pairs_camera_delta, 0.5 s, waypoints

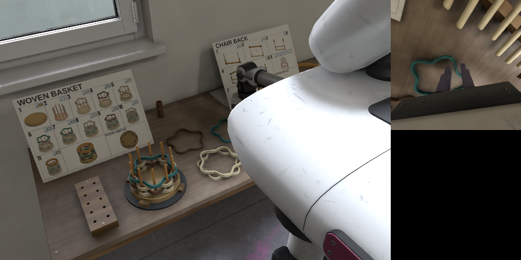R 205 -33 1348, 6 81 59, 97 10 -24, 23. Base. Camera 813, -5 -80 -59

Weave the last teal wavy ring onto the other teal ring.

position x=+1 y=+13 z=+10
